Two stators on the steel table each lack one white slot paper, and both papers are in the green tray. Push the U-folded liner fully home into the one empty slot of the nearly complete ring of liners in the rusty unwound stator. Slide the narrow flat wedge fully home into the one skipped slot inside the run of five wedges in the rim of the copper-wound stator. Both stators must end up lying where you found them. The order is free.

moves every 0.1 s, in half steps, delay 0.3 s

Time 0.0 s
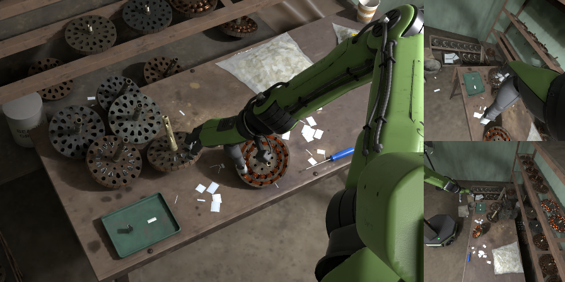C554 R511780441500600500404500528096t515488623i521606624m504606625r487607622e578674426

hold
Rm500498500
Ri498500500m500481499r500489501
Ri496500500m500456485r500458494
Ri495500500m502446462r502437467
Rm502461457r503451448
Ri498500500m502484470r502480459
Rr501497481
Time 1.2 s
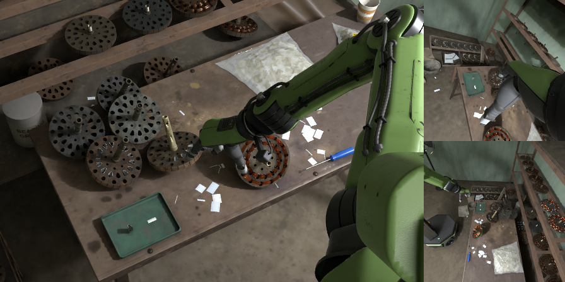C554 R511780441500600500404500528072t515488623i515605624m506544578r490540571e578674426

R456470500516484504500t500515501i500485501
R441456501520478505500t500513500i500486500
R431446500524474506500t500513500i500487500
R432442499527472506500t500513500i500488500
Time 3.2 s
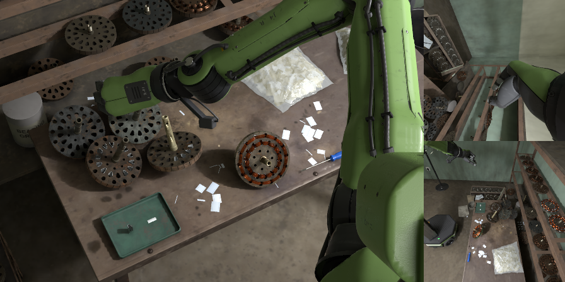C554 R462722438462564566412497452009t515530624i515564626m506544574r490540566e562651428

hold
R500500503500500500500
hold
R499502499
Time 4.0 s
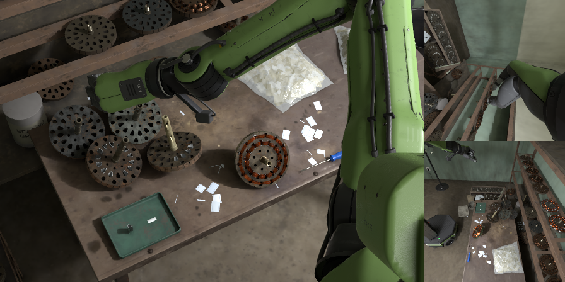C554 R460718437459559569414500449009t515530624i515564626m506544575r490540566e562649428

R497546500e500544500
R499554499e500548500
R499556499e501550501
R499552499e501548501
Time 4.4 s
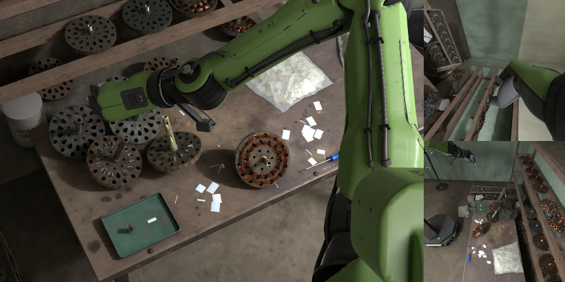C554 R460725437459559569414500449009t515530624i515564626m506544575r490540566e562655428

R497550500e500546500
R496548499e500546500
R496548499e500544500
R496548499e500544500
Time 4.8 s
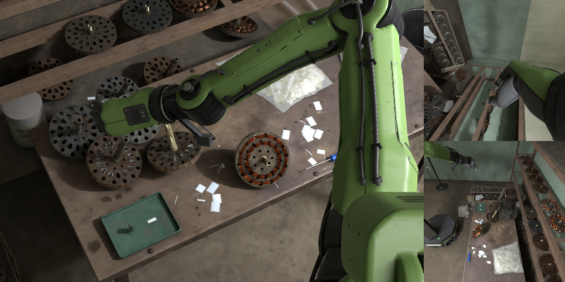C554 R461736437459560569414500448009t515530624i515564626m506544575r490540566e562665428

R496548499e500546500
R496548499e500546500
R496552499e500546500
R496550499e500546500
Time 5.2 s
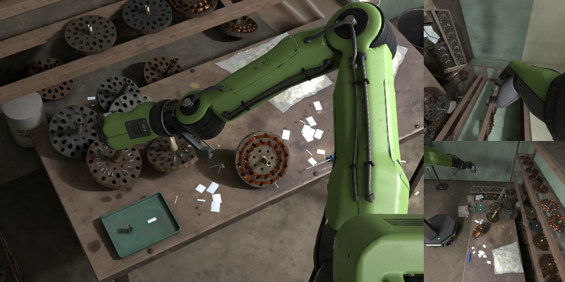C554 R460746437459560569414500448009t515530624i515564626m506544575r490540566e562675428

R496548499e500546500
R496546499e500546500
R496548499e500546500
R496550499e500546500
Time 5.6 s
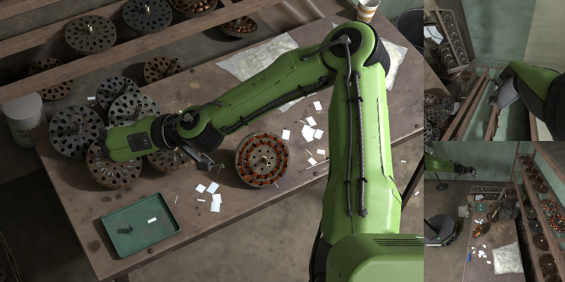C554 R460756437459560569414500448009t515530624i515564626m506544575r490540566e562685428

R497552500e500548500
R497550500e500548500
R496550499e500546500
R497546497e500544500
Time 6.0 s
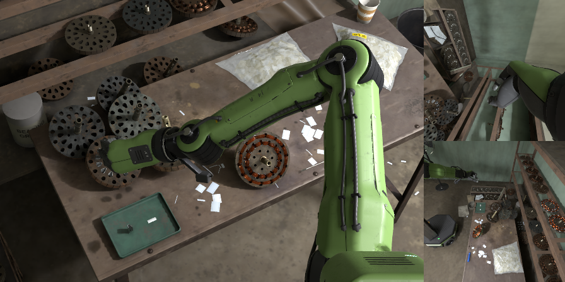C554 R460766437459560569414500448009t515530624i515564626m506544575r490540566e562695428

R497542497e499542499
R496534499e497538500
R497522500e499524499
R500512500e500512500
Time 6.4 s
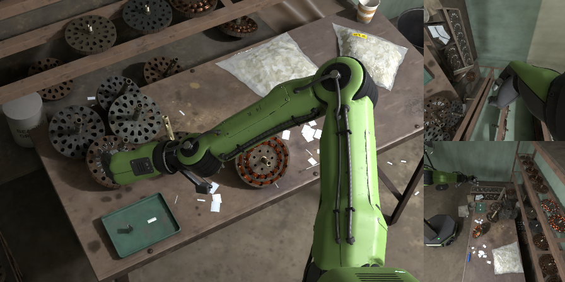C554 R460776437459559569414500448009t515530624i515564626m506544575r490540566e562705428

hold
hold
R500500500
hold
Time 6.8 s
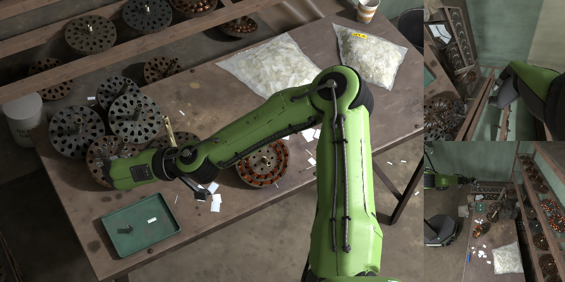C554 R460780437459559569414500449009t515530624i515564626m506544575r490540566e561710428

hold
R500502500
R500508500e500508500
R500518500e500518500
R499530499e500528500
R499538499e500538500
R499546499e500544500
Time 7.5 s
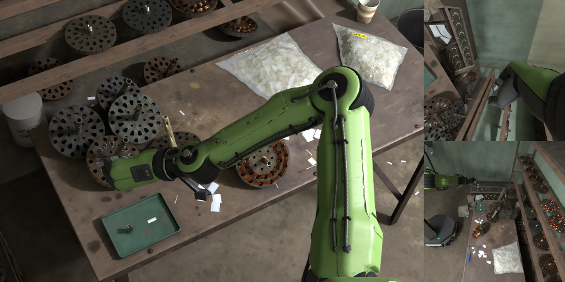C554 R460780437459559569414500449009t515530624i515564626m506544575r490540566e562711428

R500552500e500548500
R500560500e501552501
R499554499e501550501
R497550500e500548500
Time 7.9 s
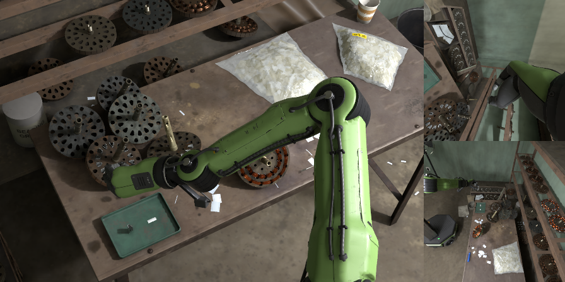C554 R460788437459559569414500449009t515530624i515564626m506544575r490540566e562719428

R496548499e500546500
R496552499e500548500
R497550497e500546500
R496550499e500546500
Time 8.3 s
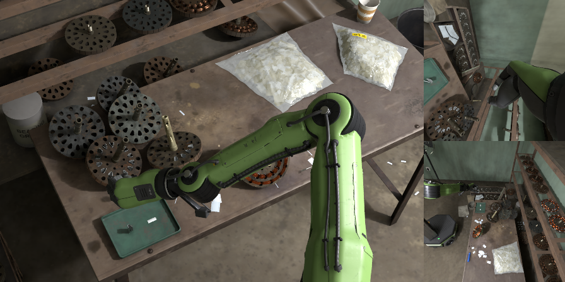C554 R460799438459560569414500448009t515530624i515564626m506544575r490540566e562730428

R496548499e500546500
R496548499e500546500
R496548499e500546500
R496550499e500546500
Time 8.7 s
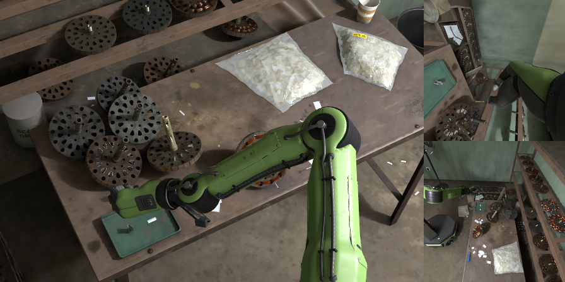C554 R461810437459560569414500448009t515530624i515564626m506544575r490540566e562740428

R497550500e500546500
R497550500e500546500
R496548499e500546500
R496548499e500544500
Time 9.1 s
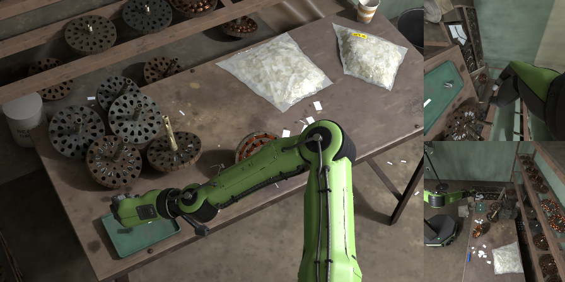C554 R460819437459560569414500448009t515530624i515564626m506544575r490540566e562750428

R496548499e500546500
R497550500e500546500
R497548500e500546500
R496542499e499542499
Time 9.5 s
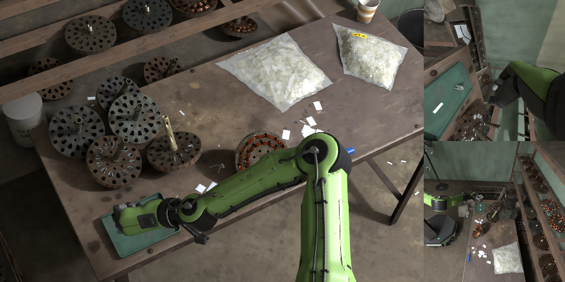C554 R460829437459560569414500448009t515530624i515564626m506544575r490540566e562760428

R496534499e497536500
R499524499e499526499
R500512500
hold
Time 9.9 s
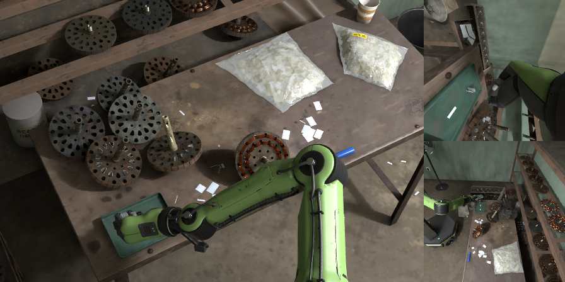C554 R460839438459559569414500449009t515530624i515564626m506544575r490540566e562770428

hold
hold
hold
hold
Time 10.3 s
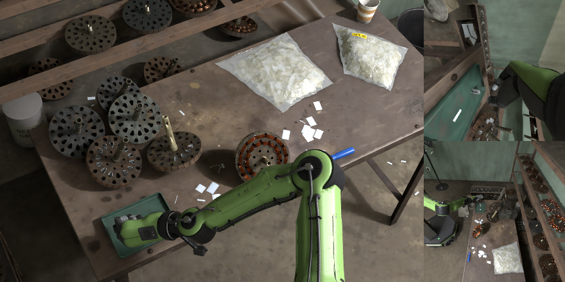C554 R460842437459559569414500449009t515530624i515564626m506544575r490540566e562773428

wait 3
R500506500499500499500
R500512500494498497500
R501520501491496495500
R504524501490494493500
R503528503487492493500
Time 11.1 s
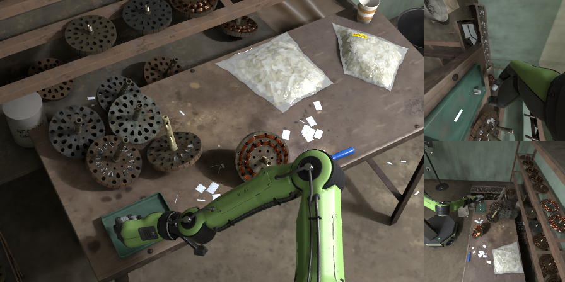C554 R460843438459560569414500449009t515530624i515564626m506544575r490540566e561773428

R503526503484490493500
R503522503486492492500
R501514501490494493500
R500506500494496494500
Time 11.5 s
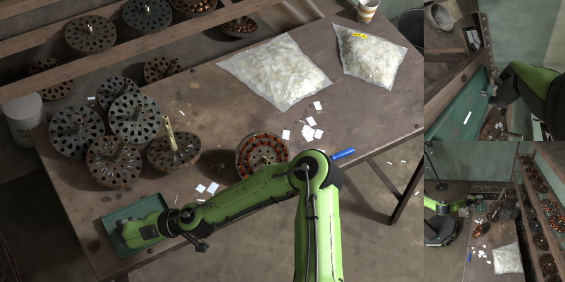C554 R461848438459567561417499444009t515530624i515564626m506544575r490540566e560773428

hold
R500500500
R500500500
hold
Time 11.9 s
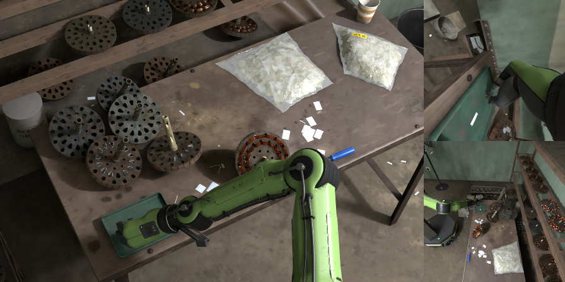C554 R461851438459573555419499441009t515530624i515564626m506544575r490540566e558772428

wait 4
R501500499503502503500
R504498498504504504500
hold
hold
R499500499501500501500
hold
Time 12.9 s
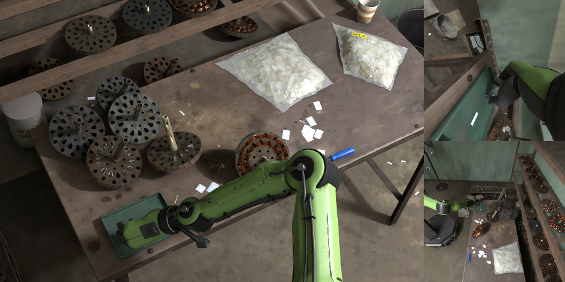C554 R461851438459571557418499442009t515530624i515564626m506544575r490540566e559772428

R500500500
Rt500504500i501495500
Rt500505500
Rt500505500i501494500
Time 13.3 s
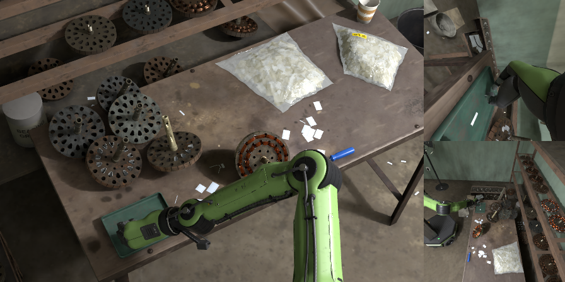C554 R461851438459571557418499443009t515530624i515564626m506544575r490540566e560773428

Rt500504500i500494500
Rt500504500i500495500
Rt500501500
Rt500503499i501497499m500500499r500500499
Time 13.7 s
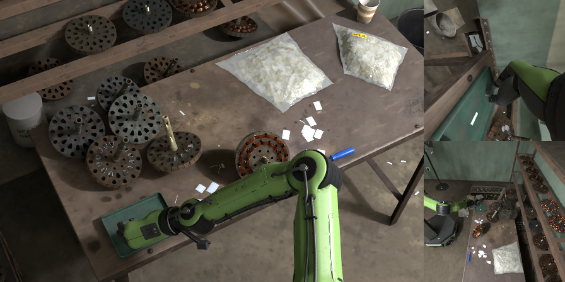C554 R461851438459571557418499443002t515534624i516559626m506544575r490540566e560773428

Rm500500497r500500498
Rt500506499i500495499r500500497
Rt500505499i500495499m500500497
hold
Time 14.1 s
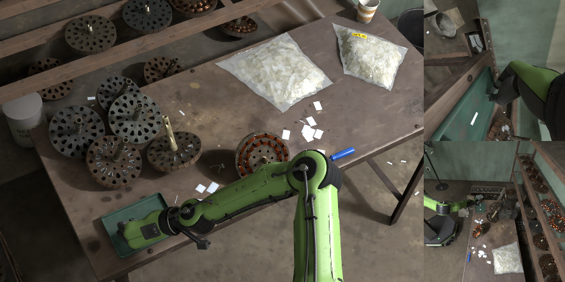C554 R461851438459571557418499443000t515535625i516556626m506544574r490540566e560773428

R500498500
R497490503503504503500
R493476507507510507500
R488456522507518513500
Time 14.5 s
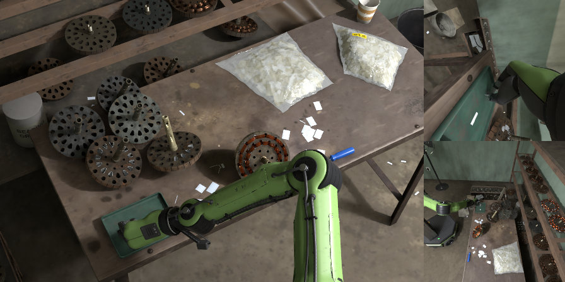C554 R461851438459571557418499443000t515536625i516556626m506544571r490540563e560773428

R483438539508524518500
R482428554503526520500
R483426561499526521500
R483426564496524521500
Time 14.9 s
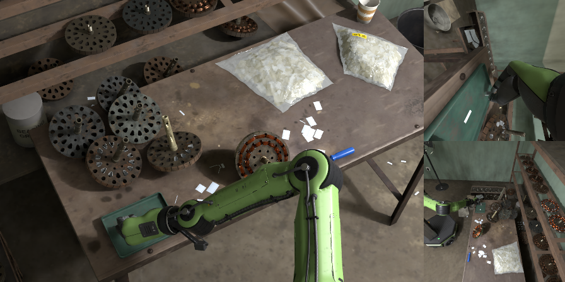C554 R460846440459566563414497448000t515536625i516556626m506544570r490540563e560773428

R486424564495520523500
R489422564492518523500
R492424564492518523500
R494424561492516520500
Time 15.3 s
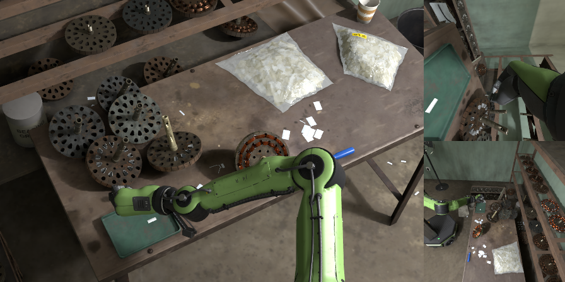C554 R456831453463561570408483465000t515536625i516556626m506544570r490540563e561769427

R496428554492514520500
R500442541493510516500
R502460527496508513500
R502480513
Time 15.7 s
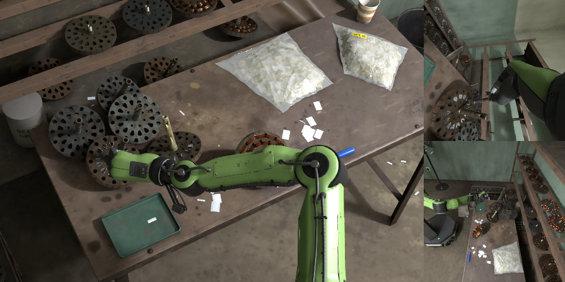C554 R454815466462559571408467478000t515536625i516556626m506544570r490540563e562766426

hold
R500498500
R500500500
hold
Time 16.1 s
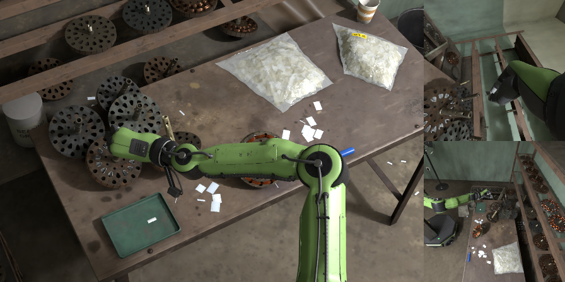C554 R454806473461558571410458485000t515536625i516556626m506544570r490540563e562764425

R500508500e500506500
R500518500e500518500
R500532500e500532500
R500544500e500540500
R499554499e497546500
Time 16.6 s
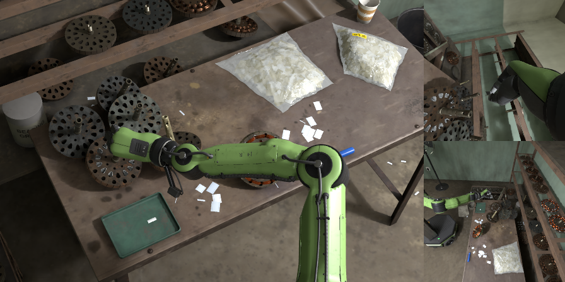C554 R454806473461558571410458485000t515536625i516556626m506544570r490540563e562765426

R499556499e497546500
R497552500e499546501
R499550501e500546500
R499546501e500546500
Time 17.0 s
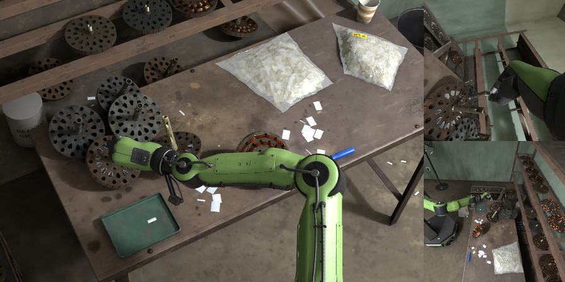C554 R454816473461559571410459485000t515536625i516556626m506544570r490540563e562773426

R497548500e500546500
R497548500e500544500
R497548500e500544500
R497546500e500546500
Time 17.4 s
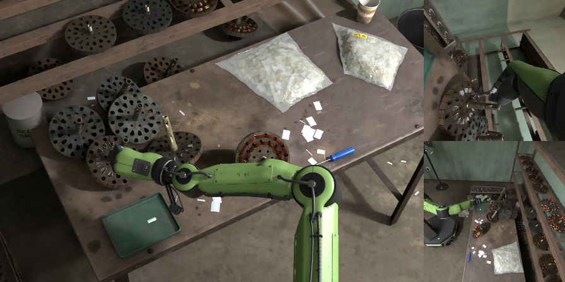C554 R454827473461559571410459485000t515536625i516556626m506544570r490540563e562783426

R497546500e500546500
R497544500e500544500
R497538500e500542500
R499524501e500532500
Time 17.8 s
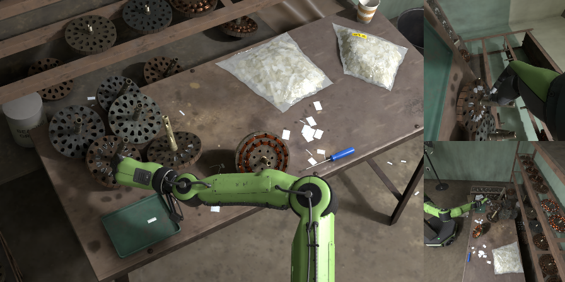C554 R454837473461559571410459485000t515536625i516556626m506544570r490540563e562793426

R500510500
hold
hold
hold
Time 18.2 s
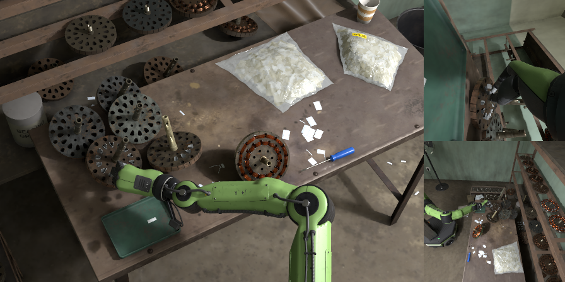C554 R454843473461558571410458485000t515536625i516556626m506544570r490540563e562802425

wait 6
R499502501497498500500
R497504503493498499500
R497504506493498499500
R497504503493496499500
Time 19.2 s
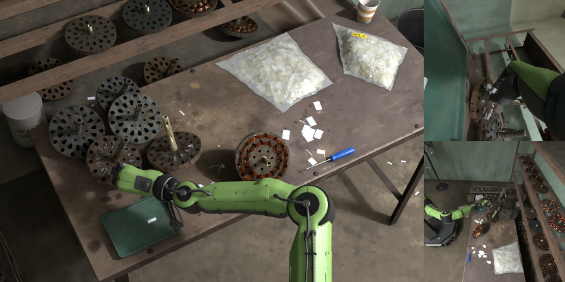C554 R454843473461558571410458485000t515536625i516556626m506544570r490540563e562802426

hold
R500500500497500500500
R500500500
hold
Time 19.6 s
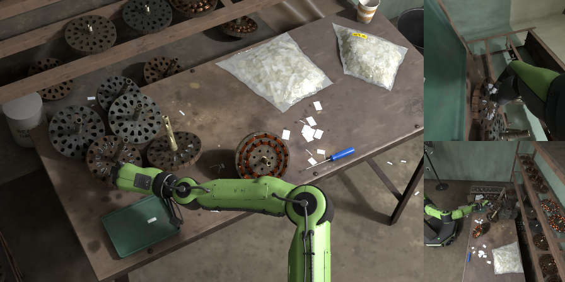C554 R453844473460562568410458485000t515536625i516556626m506544570r490540563e561801425

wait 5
R500500500
R499502501
R497504500500500497500
R497504500498500496500
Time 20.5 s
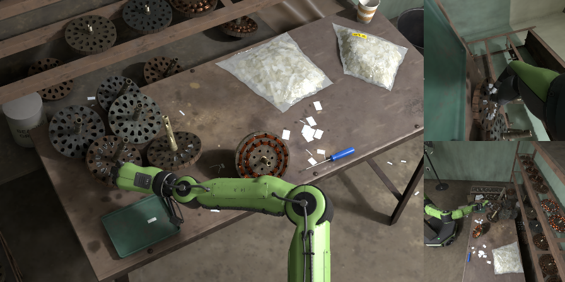C554 R453845473460563567410458486000t515536625i516556626m506544570r490540563e561801425

R497504500498502496500
R497504500
R497506500499500499500
R497504500499500499500
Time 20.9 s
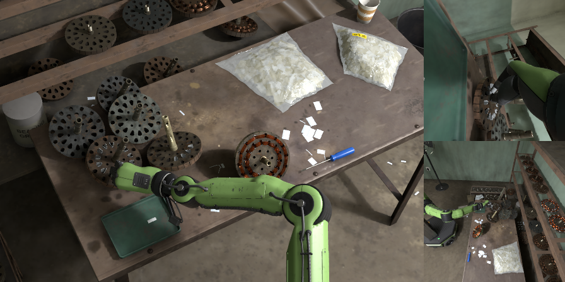C554 R453845474461564567410459486000t515536625i516556626m506544570r490540563e560800425

hold
hold
R500500500
hold
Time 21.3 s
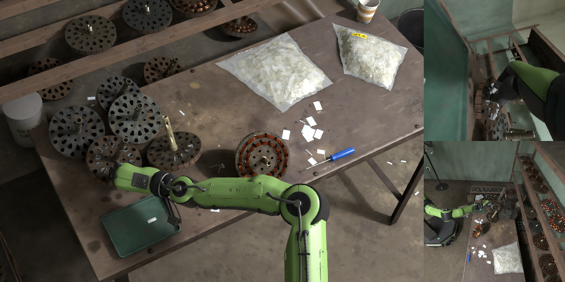C554 R452846474462565566409460487000t515536625i516556626m506544570r490540563e558799424

Rt501503499i501496499
Rt500501500i500499500
Rt500499500i500501500
Rt500498500i500502500
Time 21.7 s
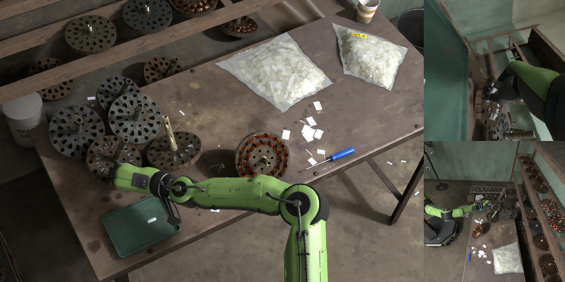C554 R452846474462565566409460487000t515535625i516556626m506544570r490540563e558799424

Rt500497500i500504500
Rt500496500i499505500
Rt500490499i499512499m500500502r500500501
Rt500485499i499515499r500500502
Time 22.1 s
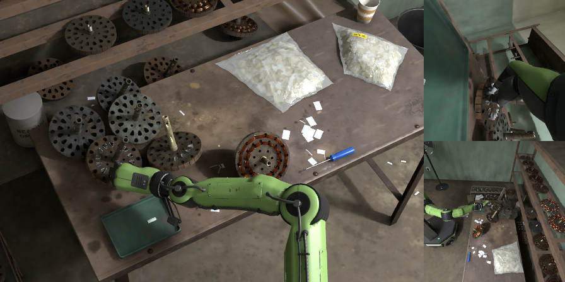C554 R452846474462565566409460487002t515533625i516558626m506544570r490540563e558799424

Ri499511499m500500502r500500502
Rt500495500i500505500m500500502r500500502
hold
hold
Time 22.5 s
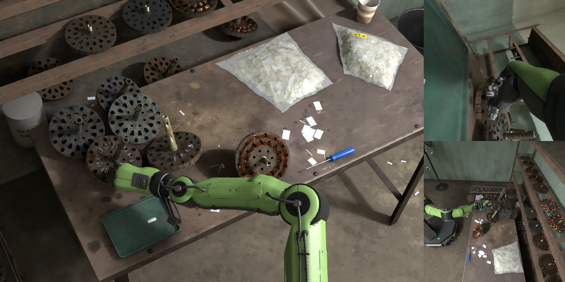C554 R452846474462565566409460487021t515521624i515571626m506544572r490540564e558799424

Rt500501500
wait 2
R501498499
R503496500501500501500
R504492498502500504500
R507488498503500506500
R507486498504500507500
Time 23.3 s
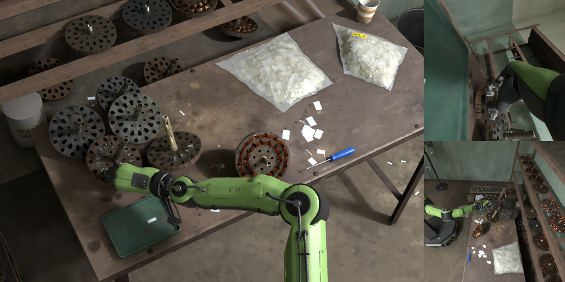C554 R452846474462565566409460487024t515520624i515574626m506544574r490540566e558799424

R507482498504498507500
R507472504503492508500
R507464513499484510500
R509468517496476507500
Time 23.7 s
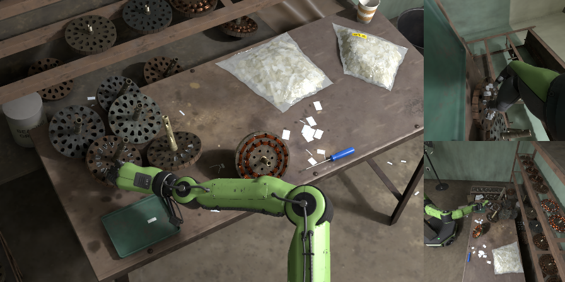C554 R453844474460562568411457486024t515520624i515574626m506544574r490540566e562802425

R512476517492472503500
R516480512489472500500
R520480508490472499500
R521486504491478497500
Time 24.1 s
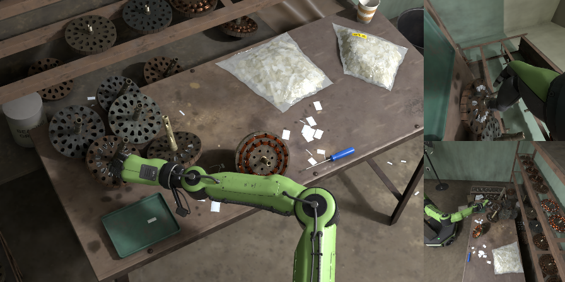C554 R455838475449559563415452477024t515520624i515574626m506544574r490540566e567806426

R517490502494484497500
R510496501496492499500
hold
R500500500
